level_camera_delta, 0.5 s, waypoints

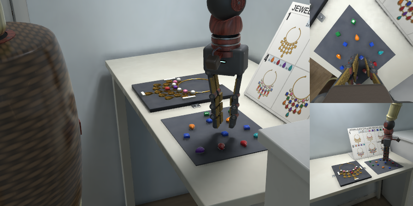R 144 415 855, 0 100 0, 90 0 -45, 22. Camera 1246, -2 39 92, 100 6 0

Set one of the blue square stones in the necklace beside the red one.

R501524500500500500500
